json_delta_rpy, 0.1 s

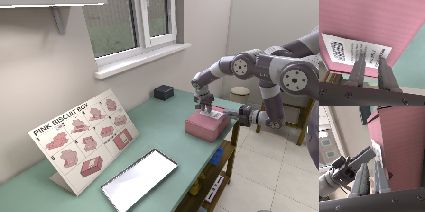R 465 -101 108, 99 -2 -16, -16 1 -99, 14. L 578 -104 97, 0 -42 -91, 100 -1 0, 28. Base. Camera 206 703 600, 59 -65 -47, -77 -64 -8

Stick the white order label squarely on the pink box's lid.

{"right": {"position": {"x": -7.0, "y": -14.2, "z": 7.7}}, "left": {"position": {"x": 0.0, "y": -0.2, "z": 7.0}}}
